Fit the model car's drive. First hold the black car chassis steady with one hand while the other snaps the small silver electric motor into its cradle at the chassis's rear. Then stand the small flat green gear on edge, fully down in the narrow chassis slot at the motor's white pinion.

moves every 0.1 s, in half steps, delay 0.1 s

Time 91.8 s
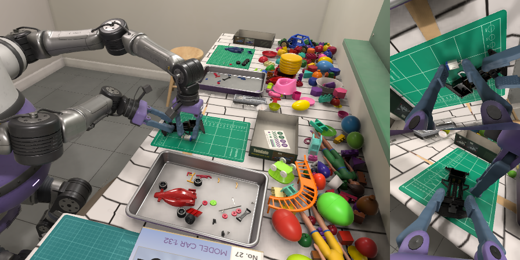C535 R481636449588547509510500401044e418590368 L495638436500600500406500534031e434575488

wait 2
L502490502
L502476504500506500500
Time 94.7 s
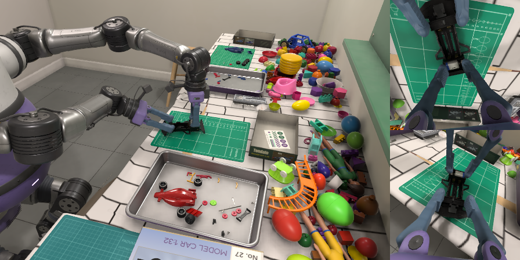C535 R481636449588547509510500401044e418590368 L501635452500600501487499599031e434575496

hold
hold
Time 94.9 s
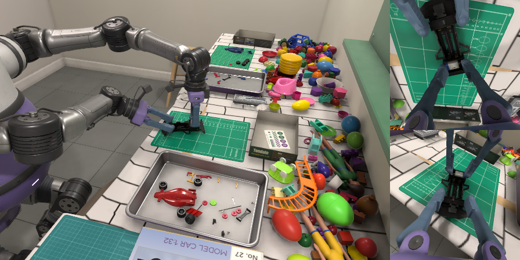C535 R481636449588547509510500401044e418590368 L501635452500600501487499599039e434575496

hold
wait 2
L500498500500500498461
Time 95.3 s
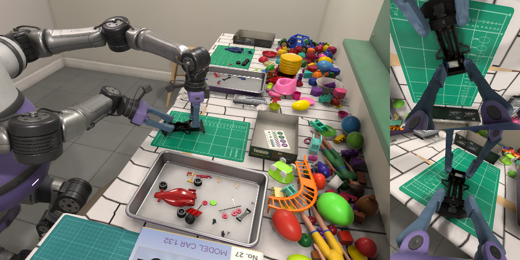C535 R481636449588547509510500401044e418590368 L501635452500600501487499599039e434575496

L502494500500500492500
L502494500501500486500
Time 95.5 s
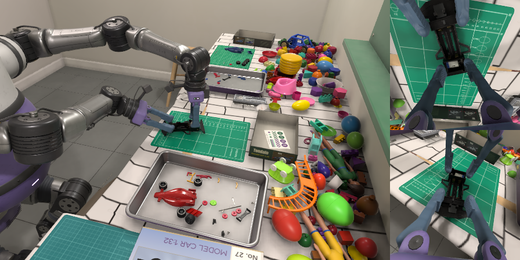C535 R481636449588547509510500401044e418590368 L501634452503600500487500599033e434574498

L502498498503500484500
L502502498501500486500
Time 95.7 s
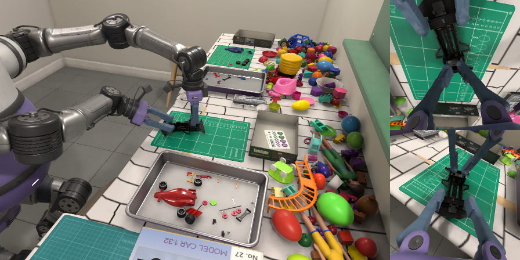C535 R481636449588547509510500401044e418590368 L501634451509600502487499599000e434573500

L502504500
L500506500
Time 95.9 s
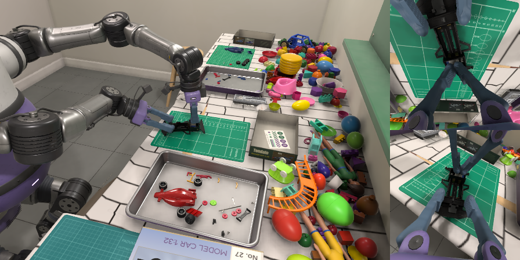C535 R481636449588547509510500401044e418590368 L501635451512599502487500599000e433573502

L500510500
L500512500
